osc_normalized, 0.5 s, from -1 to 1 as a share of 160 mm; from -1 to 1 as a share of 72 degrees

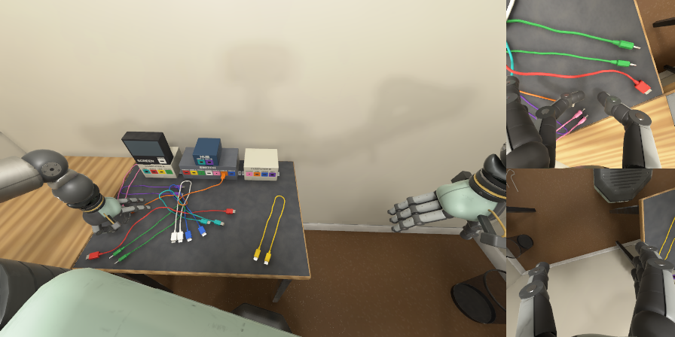R 424 -329 276, 0 0 -100, 0 100 0, 126, tips 0 -75 145, 23 74 147, 0 74 147, -23 74 147. L 297 544 74, 4 7 -100, -90 43 -1, 18, tips 0 20 144, 23 -100 131, 0 -16 145, -23 -101 131. Base. Camera 129 21 697, 64 17 -75, 25 -97 0

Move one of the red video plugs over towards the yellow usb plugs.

[0.000, 0.000, 0.000, 0.000, 0.000, 0.000, -1.00, 0.000, 0.000, 0.000, 0.000, 0.000, 0.000, 0.000, 0.000, 0.000, 0.000, 0.000, 0.000, -0.507, 0.220, -0.159, 0.005, -0.001, 0.588, 0.56, 0.000, 0.000, 0.000, 0.000, 0.000, 0.000, 0.000, 0.000, 0.000, 0.000, 0.000, 0.000, 0.000, 0.000, 0.000]
